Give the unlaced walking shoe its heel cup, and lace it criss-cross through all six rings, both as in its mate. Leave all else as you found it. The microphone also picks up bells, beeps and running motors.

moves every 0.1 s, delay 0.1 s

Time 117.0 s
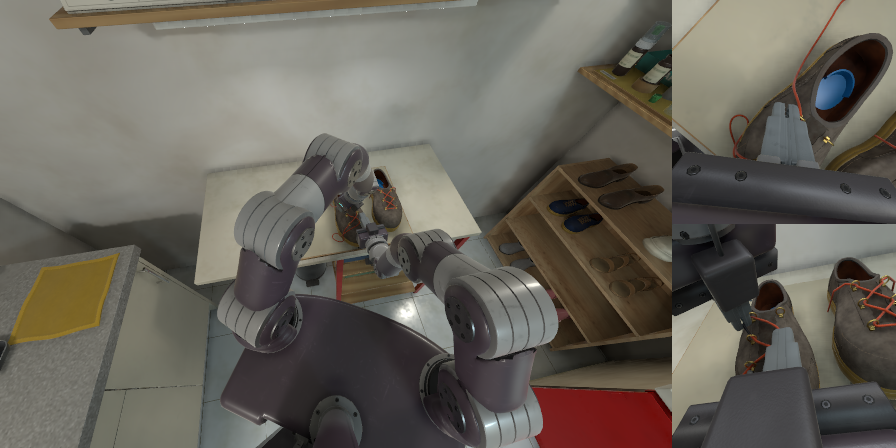C557 R525689373475525594597500525000e544608297 L506689383471592528571500571002e500582329

R500502498
R500500499
hold
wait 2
R500500499
R500501499
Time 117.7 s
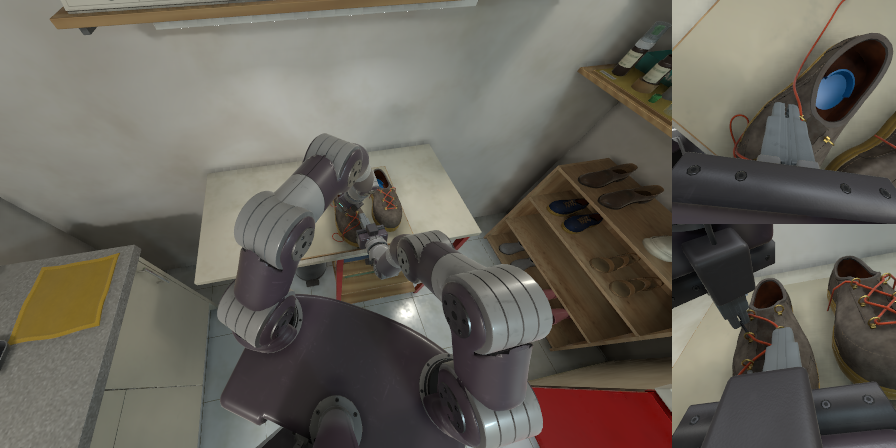C557 R525690373475525594597500525000e544610297 L506689383471592528571500571002e500582330

hold
R500501498
hold
hold
hold
R500501499 L499499499
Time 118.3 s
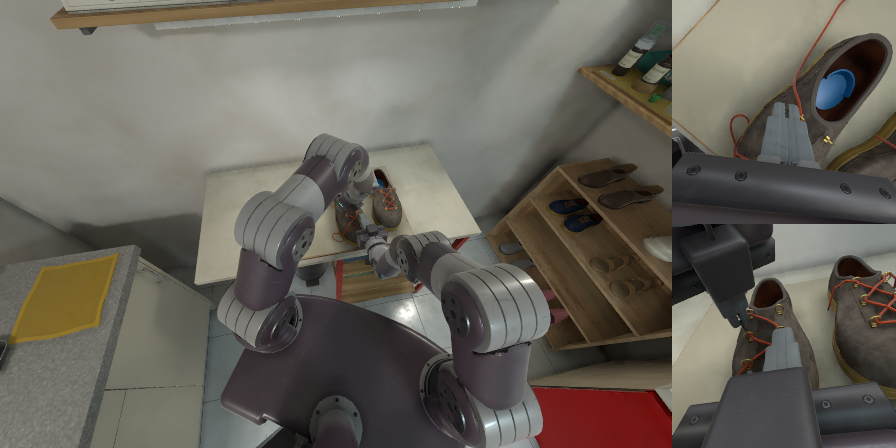C557 R525690374475524594597500525000e544611297 L506689383471592528571500571002e500582330

R500502499 L497499501
L495499502
L495500502500500499500
L495500502
L495500503500501499500
